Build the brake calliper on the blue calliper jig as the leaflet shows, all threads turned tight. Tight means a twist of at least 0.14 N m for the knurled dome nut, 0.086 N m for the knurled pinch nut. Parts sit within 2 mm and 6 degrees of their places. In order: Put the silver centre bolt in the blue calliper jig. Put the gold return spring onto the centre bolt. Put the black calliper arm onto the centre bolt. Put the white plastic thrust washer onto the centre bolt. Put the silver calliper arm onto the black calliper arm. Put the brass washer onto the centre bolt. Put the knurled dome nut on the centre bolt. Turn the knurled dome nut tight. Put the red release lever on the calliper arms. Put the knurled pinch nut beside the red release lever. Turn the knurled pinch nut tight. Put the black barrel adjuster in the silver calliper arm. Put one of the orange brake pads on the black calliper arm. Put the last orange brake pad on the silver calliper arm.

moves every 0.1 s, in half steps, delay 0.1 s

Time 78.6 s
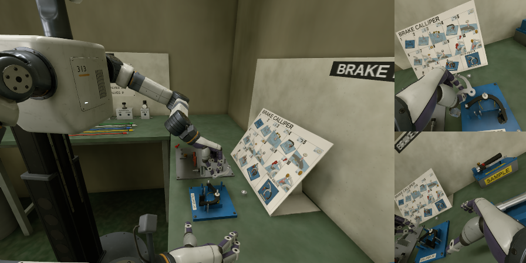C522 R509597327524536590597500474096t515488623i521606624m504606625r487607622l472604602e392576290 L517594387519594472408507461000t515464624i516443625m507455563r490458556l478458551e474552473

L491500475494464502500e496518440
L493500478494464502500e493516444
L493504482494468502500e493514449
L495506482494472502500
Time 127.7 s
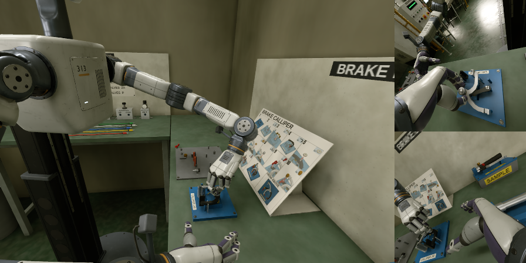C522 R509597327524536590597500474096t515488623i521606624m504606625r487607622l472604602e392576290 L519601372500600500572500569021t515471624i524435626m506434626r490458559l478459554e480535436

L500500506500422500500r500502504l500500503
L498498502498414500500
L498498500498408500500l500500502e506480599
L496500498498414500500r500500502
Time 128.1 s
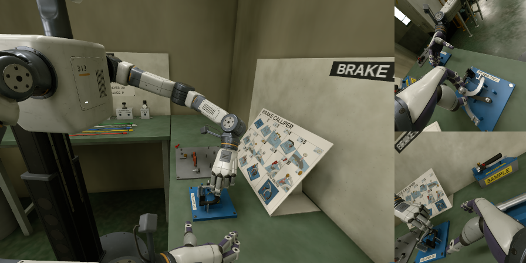C522 R509597327524536590597500474096t515488623i521606624m504606625r487607622l472604602e392576290 L519602373500600501527499596022t515472624i524435626m506434626r490461564l478460558e482537456

L498498500498424500500e511450547
L496500500498434500500r500499501
L498498500498436500500r500499501l500501501e507460516
L496502500498436502500e499496514
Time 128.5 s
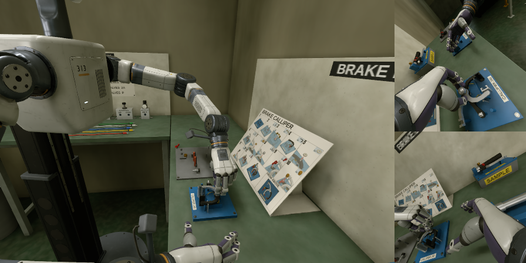C522 R509597327524536590597500474096t515488623i521606624m504606625r487607622l472604602e392576290 L519601373501600501477500597022t515472624i524435626m506434626r490460565l478460559e484528467

L498500498500434502500e491532512
L500500498500434500500e486558505
L502500500500424500500
L500500500500408500500
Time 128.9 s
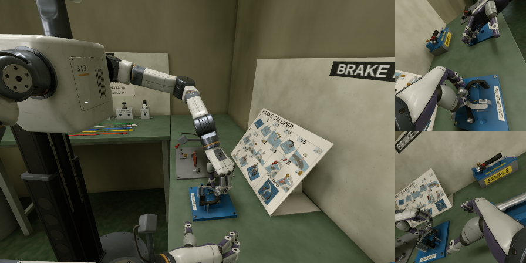C522 R509597327524536590597500474096t515488623i521606624m504606625r487607622l472604602e392576290 L518602373500600500437500577022t515472624i524435626m506434626r490460566l478461560e482532469

L500498498500394498500
L500500496502386498500
L500500496502384500500e489534407
L500500496502384500500
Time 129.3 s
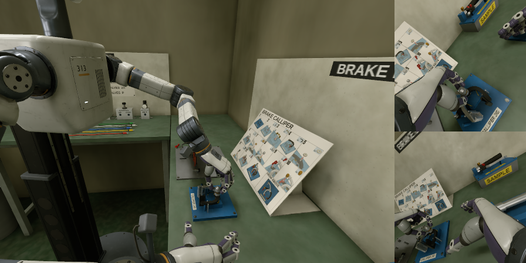C522 R509597327524536590597500474096t515488623i521606624m504606625r487607622l472604602e392576290 L518601372500600499401500516023t515472624i524434626m506434626r490460566l478461560e480541461

L500500498502384500500t500496501i500506500m500506500
L498502498502384500500e477504382
L498502498502402500500t500495500i500506500m500506500e482486399
L498500498504446500500t500496499i499507499m500501499
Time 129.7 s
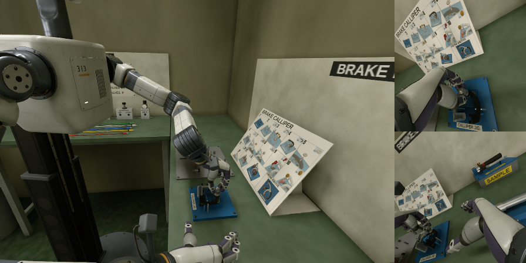C522 R509597327524536590597500474096t515488623i521606624m504606625r487607622l472604602e392576290 L518602372500600498414499449016t515470625i524439626m506438626r490460566l478461560e477546441

L498500502502502502500t500498499i499507499
L498500502502558502500t501495499i499502499m500504498
L500500504500596500500t501491498i499503499m500507498r500500498l501499498
L498500504500612500500m500505499r500500497
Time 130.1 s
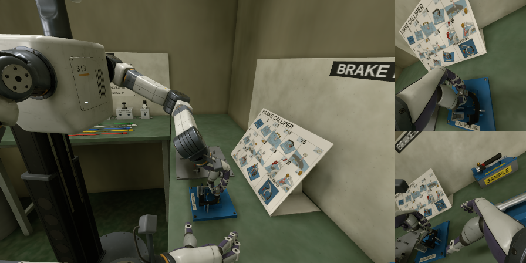C522 R509597327524536590597500474096t515488623i521606624m504606625r487607622l472604602e392576290 L518601372500600500413500450014t515469625i524441626m507439625r490460566l478461560e477544438

L498500504500618500500t500490497i499505498l501499497
L498500502500618500500t499489497i499506498m499506498r500500497e514472603
L500500502500616500500t499489496i499507497r500500497l500500498
L500500504500612502500t499488496m499507497r500500497l500500498e510458573
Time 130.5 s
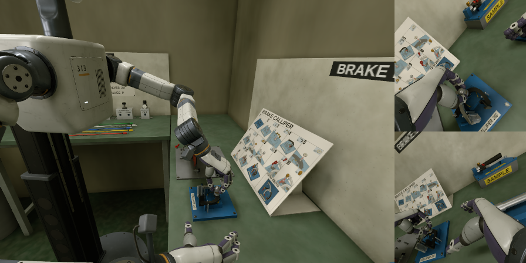C522 R509597327524536590597500474096t515488623i521606624m504606625r487607622l472604602e392576290 L518601372500600500404500527013t516468625i524441626m506439626r490460562l479460556e481540458

L500500504500604502500r500500497l500500498
L502500502498588502500r500500497l500499498
L502500502498576500500l500499498
L502500502498570500500r500499498l500499498
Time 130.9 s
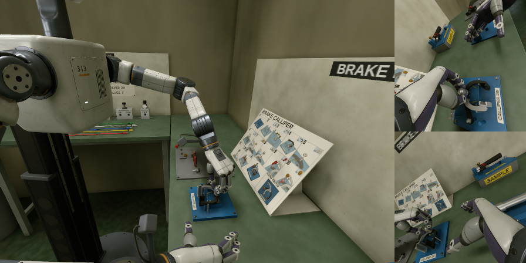C522 R509597327524536590597500474096t515488623i521606624m504606625r487607622l472604602e392576290 L518602372500600501441499581012t516468624i524441625m506439625r490460559l479460554e482533469

L504500502498568500500
L504500502500568502500
L504500500500568502500r499499499l500499498
L502500500500572502500e498522460
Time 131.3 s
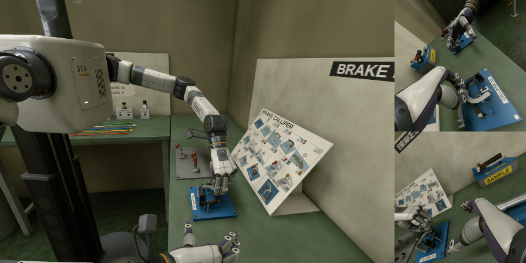C522 R509597327524536590597500474096t515488623i521606624m504606625r487607622l472604602e392576290 L519602373500600501478499598012t516468624i524441625m506439625r491459557l478459552e483532468

L502500500498582500500
L502498500498592500500t499488497r500499499
L502500498500590500500
L502500498500584500500
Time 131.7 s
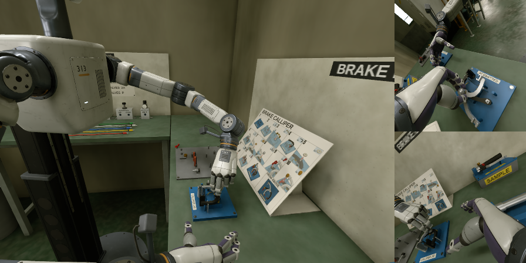C522 R509597327524536590597500474096t515488623i521606624m504606625r487607622l472604602e392576290 L519602373500600500540500592012t515468625i524441625m506439625r490458556l478458551e482537458

L502500498500574500500
L500500498500548500500
hold
hold
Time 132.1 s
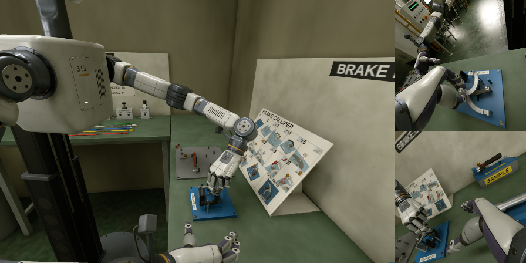C522 R509597327524536590597500474096t515488623i521606624m504606625r487607622l472604602e392576290 L519602372500600499574501567012t515468625i524441625m506439626r490458556l478458550e480536437

Lt498491497i499504499m500505498r500499500
Lt499494498i499503499m500503499
Lt500499500i500501500m500501500r499500500
Lt500501500i500499500m500499500r500501500
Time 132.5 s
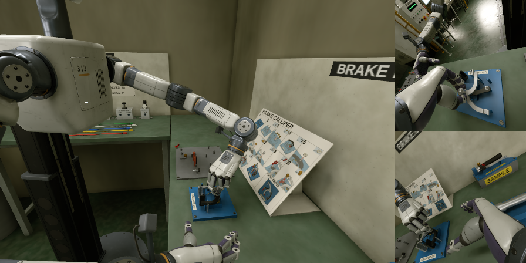C522 R509597327524536590597500474096t515488623i521606624m504606625r487607622l472604602e392576290 L519602372500600499574501567013t515468625i524441625m506439626r490457556l478458550e480535436

Lt500503500i500496500m500496500
L502500502t500504500i500495500m500495500
hold
hold
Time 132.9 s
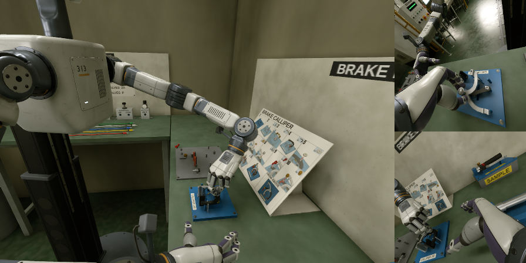C522 R509597327524536590597500474096t515488623i521606624m504606625r487607622l472604602e392576290 L519602373500600499574500567021t515472625i524437625m506435626r490458556l478458550e480535436

Li500499500r500501502l500501501
L500500500500492500500t500499500i500499500r500501506l501502505
L500500500502464500500r500501505l501503505e512502565
L500502502502436500500m500501499l501501506
L498500504500420500500r500500502l500501504
